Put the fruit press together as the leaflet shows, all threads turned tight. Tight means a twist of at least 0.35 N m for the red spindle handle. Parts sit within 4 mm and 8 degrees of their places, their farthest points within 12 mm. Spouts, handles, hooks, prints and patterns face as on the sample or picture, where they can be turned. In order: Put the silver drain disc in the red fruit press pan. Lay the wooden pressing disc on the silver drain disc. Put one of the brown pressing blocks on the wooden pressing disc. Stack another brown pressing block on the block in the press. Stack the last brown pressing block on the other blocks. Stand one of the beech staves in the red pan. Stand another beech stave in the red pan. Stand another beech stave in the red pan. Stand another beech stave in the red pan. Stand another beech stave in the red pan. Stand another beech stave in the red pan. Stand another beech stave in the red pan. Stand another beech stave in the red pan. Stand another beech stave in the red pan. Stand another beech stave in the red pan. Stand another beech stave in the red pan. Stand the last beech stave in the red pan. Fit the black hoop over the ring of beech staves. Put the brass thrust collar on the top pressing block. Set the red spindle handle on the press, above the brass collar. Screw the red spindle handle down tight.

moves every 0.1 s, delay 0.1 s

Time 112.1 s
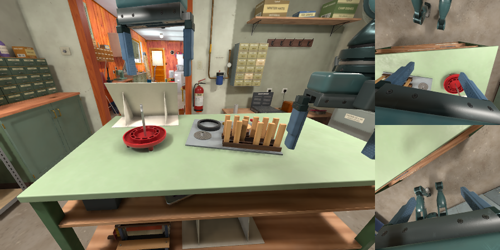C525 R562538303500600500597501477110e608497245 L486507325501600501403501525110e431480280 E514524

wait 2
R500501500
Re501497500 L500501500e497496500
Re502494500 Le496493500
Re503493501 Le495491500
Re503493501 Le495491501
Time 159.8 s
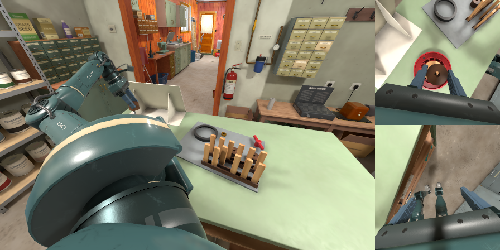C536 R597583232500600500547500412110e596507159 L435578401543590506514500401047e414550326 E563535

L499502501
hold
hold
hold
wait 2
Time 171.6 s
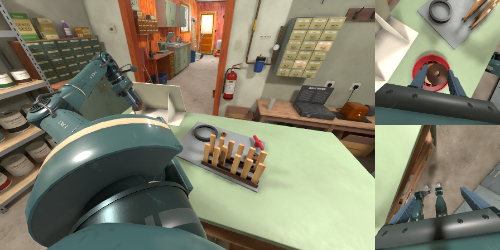C536 R597583232500600500547500412110e596507159 L438578401544589504510500400047e415550326 E563535

L493503501
L499502500500499500500
hold
hold
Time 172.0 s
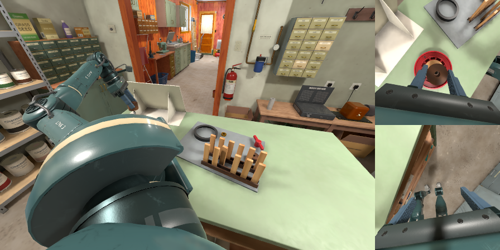C536 R597583232500600500547500412110e596507159 L434579402544590507515500401047e414549325 E563535

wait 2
L500503500
L500505500
L500507500
L500508499
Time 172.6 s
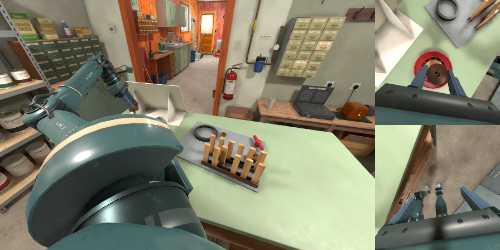C536 R597583232500600500547500412110e596507159 L435580402544590507515500401047e413550325 E563535

L499507499
L499506500
L500504500
L500503500
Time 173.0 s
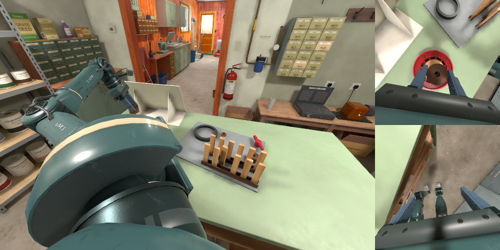C536 R597583232500600500547500412110e596507159 L434583401544590507515500401047e413551324 E563535

hold
hold
hold
L500504500
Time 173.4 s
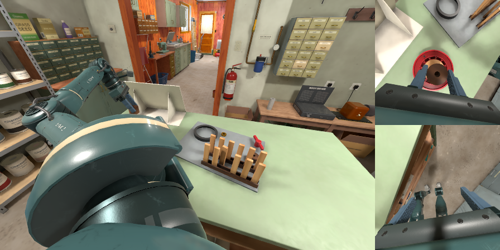C536 R597583232500600500547500412110e596507159 L434584401544590507515500401047e413551324 E563535

L500510500
L500518500e500510498
L500525500
L500529500
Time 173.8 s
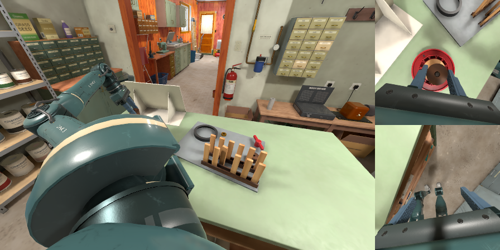C536 R597583232500600500547500412110e596507159 L434590401544590507515500401047e413553324 E563535

L500528500
L500523500
L500517500
L500510500
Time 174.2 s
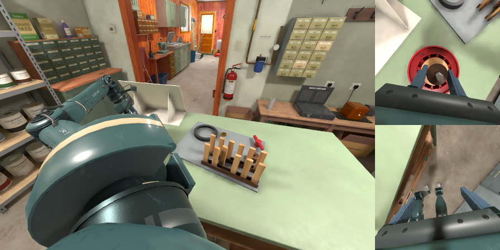C536 R597582232500600500547500412110e596507159 L434601402544590507515500401047e413557323 E563535

L500504500
hold
L500501500
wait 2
L500501500500500500516
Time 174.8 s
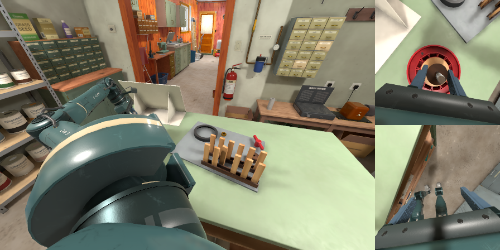C536 R597583232500600500547500412110e596507159 L434603402544590507515500401047e413557323 E563535

hold
hold
hold
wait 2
L496495499
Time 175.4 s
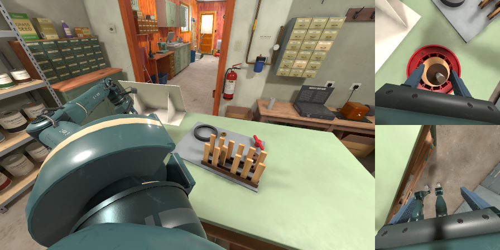C536 R597583232500600500547500412110e596507159 L434603402544590507515500401063e413558322 E563535

L492489498
L492484496500502500500
L498481494500504500500e499497499
L518486491500508500500
